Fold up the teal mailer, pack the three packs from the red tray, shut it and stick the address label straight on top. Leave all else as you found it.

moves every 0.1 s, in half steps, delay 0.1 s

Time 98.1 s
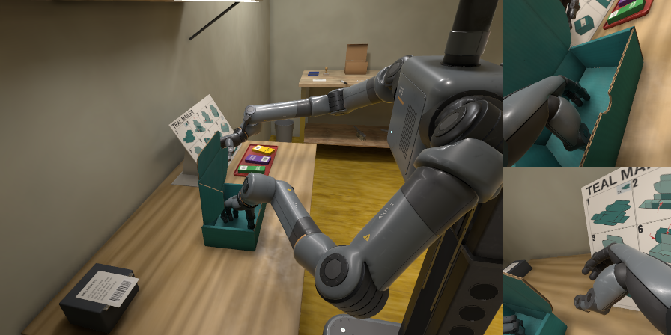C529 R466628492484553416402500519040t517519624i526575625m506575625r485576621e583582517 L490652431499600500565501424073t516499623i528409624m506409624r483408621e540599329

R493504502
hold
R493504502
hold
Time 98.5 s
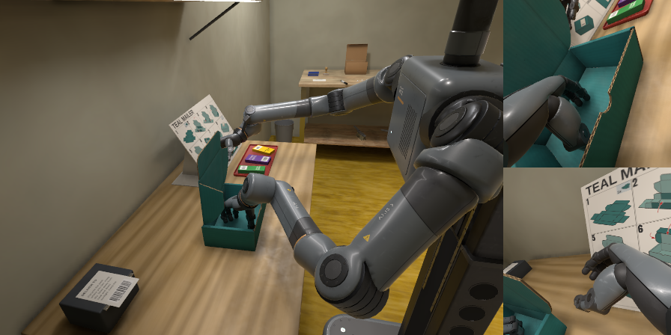C529 R466628492484553416402500519040t517519624i526575625m506575625r485576621e583582517 L490652431499600500565501424073t516498623i528409624m506409624r483408621e540599329

hold
R493504496485500502500 L501534496m500495501
R490508491471500505500 L501540496
R488512489462500506500 Lm500494501
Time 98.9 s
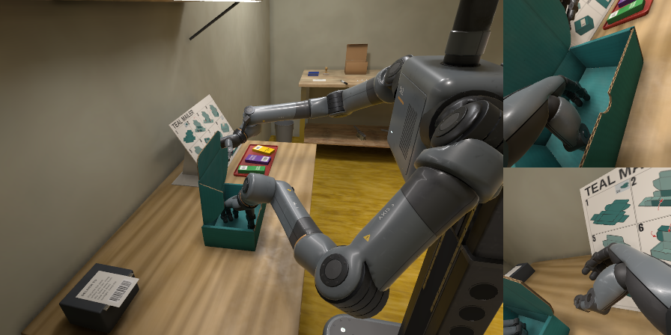C529 R465628491484549414402500518040t517519624i526575625m506575625r485576621e582583516 L490652431499600500565501424074t516499623i528409624m506409624r483408621e540599329

R485512489461498507500 L501542493t504499501
R484512485462498506500 Lm500493501
R484510479468500506500 Lt504498501m500492502
R485504470490500502500
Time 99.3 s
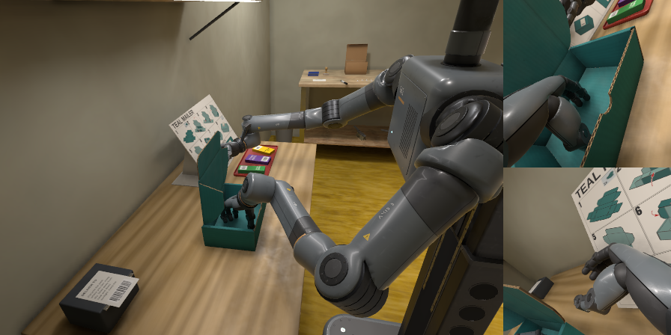C529 R463628487483520403402500518040t517519624i526575625m506575625r485576621e575590507 L489652431499600500565501424074t516500623i528409624m506410624r483408621e539599330

R489500462514500497500e519498518
R496498463522500493500 Lt504497501m500491502
R504502469518500495500t500499500m500501500 Lm500490502
R517506478497500500500
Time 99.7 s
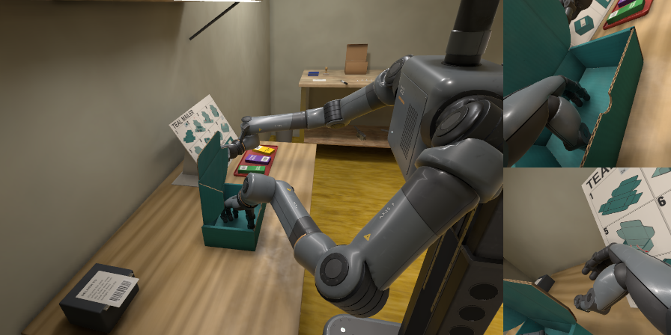C529 R463628480483527405402500518040t517519624i526575625m506575625r485576621e577591508 L489652431499600500565501424074t516499624i528409624m506409625r483408621e539598330

R529508483475500504500i500501500
R536506484465500506500 Lm500490501
R537498480468500506500t500498500
R531482472 Lm500489501
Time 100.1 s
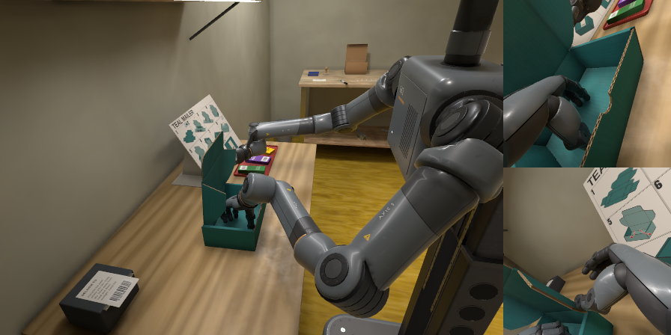C529 R471627475482511402402500518038t516521623i526576625m506576625r485576621e585596508 L489652431499600500565501424074t516499624i528409624m506410625r483408621e540598329

R524464459i500499500m500499500r500499500e543496524 Lm500488501
R511444453501498499500e531478534 Lt504496500
R498434452t501498501i500497500m500497500r500497500e516470533 Lm500487501
R488446454t501501501m500499500r500496500 L503542494
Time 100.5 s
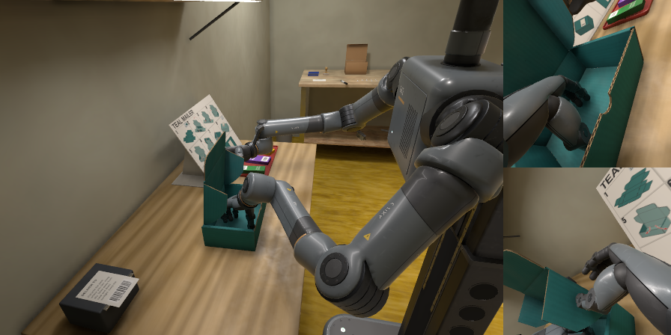C529 R476620469482507402402500518036t516522623i526575625m506575625r485575621e594596511 L489652431499600500565501424074t516499624i528409624m506410625r483408621e540599329

R483466460501500499500t502514498i499492499m500496499r500494500 Lt505496501m500487501
R479484470t503526493i499485497m500493498r500495500
R478492480t504530490i499482495m500491497r500496500 Lt505497501
R482498484t503521492m500494498
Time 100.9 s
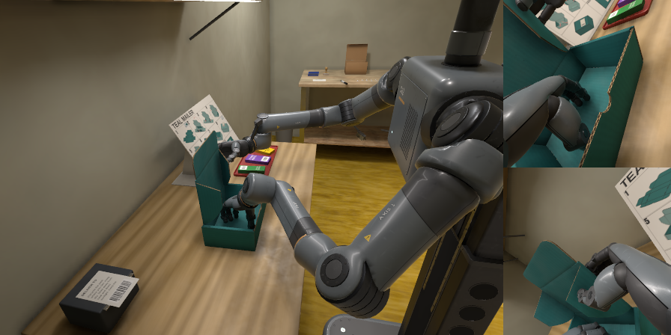C529 R474610460482508402402500518016t517535621i525566624m506569623r485569621e593592515 L490652431499600500565501424074t516499623i528409624m506408625r483408621e540599329

R484500485t502515495i499486496m500493499r500495500
R482500487i499488496m500494499 Lm500487501
R482500484t502513495i499487496m500494499r500495500
R485500484t502516493i499485495m500494499r500496500
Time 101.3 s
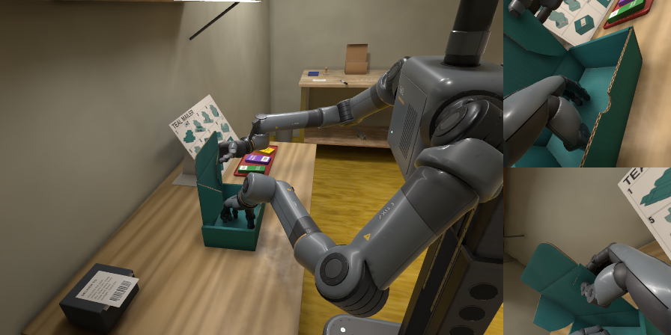C529 R472610458482508402402501518002t517543619i525560622m506562622r486565621e591592514 L489652431498600500565501424075t517499623i528409624m506407625r483408621e540599329

R491500486t503518493i499484495m500494499r500496500 L505538494t505499501i500497500m500488500r500497500
Rt503519492i499483494m500493498r500494498 L511518494m500491500
Rt504521490i499482493m500492497r501493497 L514490494
R495500490t504523489i498481492m500491496 L513450495t504501500m500498500
